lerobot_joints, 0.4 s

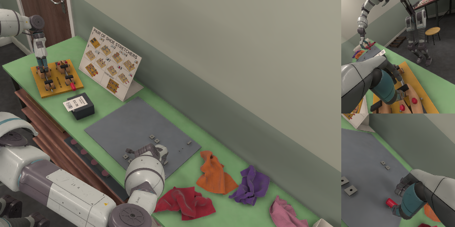R joints 74 99 -80 121 43 -37 51, 516 -562 65, -1 -10 -99, 100 -6 0, 36, tips 21 29 153, 33 86 155, 9 86 155. L joints 113 48 -110 68 -47 85 67, 733 361 103, 0 1 -100, 57 82 1, 29, tips 21 -33 153, 33 -82 155, 9 -83 155. Torso joints 482. Base. Camera -210 -835 1303, 64 22 -74, 45 -88 13
{"right_j1.pos": 73.8, "right_j2.pos": 98.6, "right_j3.pos": -80.1, "right_j4.pos": 121.1, "right_j5.pos": 42.6, "right_j6.pos": -37.4, "right_j7.pos": 51.5, "right_grip.pos": 30, "right_thumb_x.pos": 21.5, "right_thumb_y.pos": 29.4, "right_thumb_z.pos": 152.9, "right_index_x.pos": 33.5, "right_index_y.pos": 85.8, "right_index_z.pos": 155.0, "right_middle_x.pos": 9.4, "right_middle_y.pos": 86.1, "right_middle_z.pos": 155.0, "left_j1.pos": 113.0, "left_j2.pos": 47.9, "left_j3.pos": -109.7, "left_j4.pos": 68.0, "left_j5.pos": -47.5, "left_j6.pos": 84.9, "left_j7.pos": 66.9, "left_grip.pos": 24, "left_thumb_x.pos": 21.0, "left_thumb_y.pos": -33.1, "left_thumb_z.pos": 153.2, "left_index_x.pos": 33.4, "left_index_y.pos": -82.2, "left_index_z.pos": 154.9, "left_middle_x.pos": 8.9, "left_middle_y.pos": -83.0, "left_middle_z.pos": 154.7, "t1.pos": 482.3, "forward.pos": 0.0, "left.pos": 0.0, "turn_left.pos": 0.0}

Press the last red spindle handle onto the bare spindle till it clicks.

{"right_j1.pos": 73.8, "right_j2.pos": 97.9, "right_j3.pos": -80.7, "right_j4.pos": 120.9, "right_j5.pos": 40.4, "right_j6.pos": -38.4, "right_j7.pos": 54.7, "right_grip.pos": 30, "right_thumb_x.pos": 20.8, "right_thumb_y.pos": 30.1, "right_thumb_z.pos": 153.0, "right_index_x.pos": 33.4, "right_index_y.pos": 85.8, "right_index_z.pos": 155.0, "right_middle_x.pos": 9.3, "right_middle_y.pos": 86.8, "right_middle_z.pos": 155.2, "left_j1.pos": 112.3, "left_j2.pos": 47.7, "left_j3.pos": -109.5, "left_j4.pos": 67.4, "left_j5.pos": -47.2, "left_j6.pos": 84.8, "left_j7.pos": 66.2, "left_grip.pos": 24, "left_thumb_x.pos": 21.3, "left_thumb_y.pos": -32.6, "left_thumb_z.pos": 153.2, "left_index_x.pos": 33.4, "left_index_y.pos": -82.1, "left_index_z.pos": 154.9, "left_middle_x.pos": 8.9, "left_middle_y.pos": -82.9, "left_middle_z.pos": 154.7, "t1.pos": 482.2, "forward.pos": 0.0, "left.pos": 0.0, "turn_left.pos": 0.0}
